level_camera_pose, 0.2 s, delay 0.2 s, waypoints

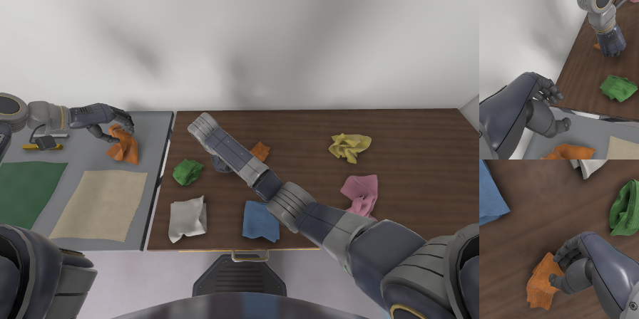R -4 620 379, 72 62 32, -56 79 -25, 23, tips 15 28 124, 21 65 125, 4 66 125, -13 66 122, -27 68 109. L -362 471 392, 19 97 15, -75 24 -61, 36, tips 15 -21 124, 21 -72 125, 4 -72 125, -12 -72 122, -28 -74 109. Base. Head 0 57. Camera 1471, 0 84 54, 100 0 0
R499655345572562532444579475023t500500500i500500500m500500500r500500500l500500500 L409618348519597515425524439036t500500500i500500500m500500500r500500500l500500500 B500500500 E500500

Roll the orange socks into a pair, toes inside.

R498648344557578526429562467022m500501500 L410618348519597515425524439036i501501500 B499500500
